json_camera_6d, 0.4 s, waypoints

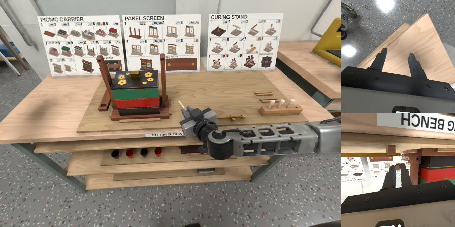R 61 -9 545, -31 -42 85, -90 42 -12, 13. L -566 -1 437, 0 70 72, -64 -55 53, 52. Base. Head -10 46. Camera 447, 0 -69 -72
{"right": {"position": [0.061, -0.009, 0.545], "rotation": [0.305, 0.802, 0.513, -0.899, 0.420, -0.122], "gripper": 0.013}, "left": {"position": [-0.566, -0.001, 0.437], "rotation": [-0.764, 0.462, -0.449, -0.645, -0.548, 0.533], "gripper": 0.052}, "base": [0.000, 0.000, 0.000], "head": [-0.175, 0.803]}

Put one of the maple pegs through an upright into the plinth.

{"right": {"position": [-0.015, 0.031, 0.524], "rotation": [0.036, 0.893, 0.449, -0.997, 0.063, -0.046], "gripper": 0.000}, "left": {"position": [-0.565, -0.001, 0.437], "rotation": [-0.764, 0.463, -0.449, -0.645, -0.548, 0.533], "gripper": 0.052}, "base": [0.000, 0.000, 0.000], "head": [-0.176, 0.804]}
